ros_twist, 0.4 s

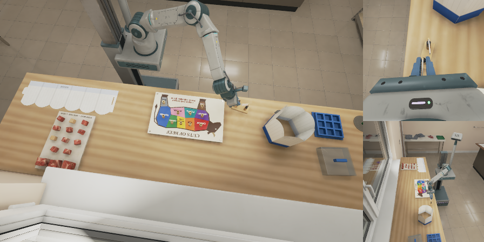R 678 -355 933, 59 9 -80, 13 -99 -1, 11. Base. Camera 411 -833 1827, -4 34 -94, 99 13 0

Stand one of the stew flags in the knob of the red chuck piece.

twist: {linear: {x: -0.102, y: -0.078, z: 0.072}, angular: {x: 0.00, y: 0.03, z: -0.07}}
gripper: {position: 0.000}
cmd_vel: {linear: {x: 0.000, y: 0.000}, angular: {z: 0.000}}
